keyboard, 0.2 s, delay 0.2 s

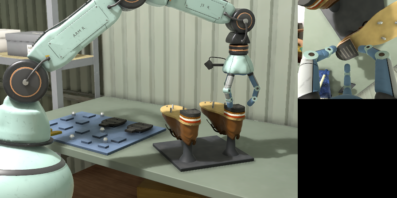R 272 323 1339, 0 100 0, 65 0 76, 62, tips 0 -39 146, 34 19 146, -34 19 146. Base. Camera 1295, 0 23 97, 100 1 0

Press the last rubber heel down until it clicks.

> d7 f1 w9
